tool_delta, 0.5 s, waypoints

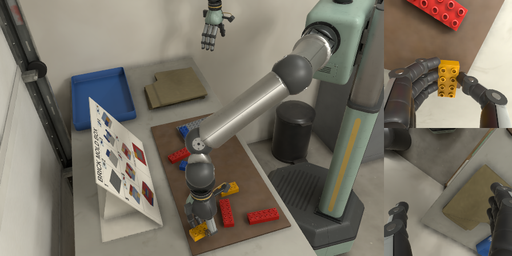R 69 705 1486, 0 100 0, -52 0 -85, 126, tips 0 -75 145, 23 74 147, 0 74 147, -23 74 147. L -14 879 606, 1 100 0, 51 -1 -86, 25, tips 0 22 144, 23 -21 147, 0 -21 146, -23 -21 146. Base. Camera 938, -4 64 77, 100 6 0

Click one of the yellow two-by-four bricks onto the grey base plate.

R500499500500500500500 L552383479500501503485t500467483i500520492m500518493r500520493 B500500500
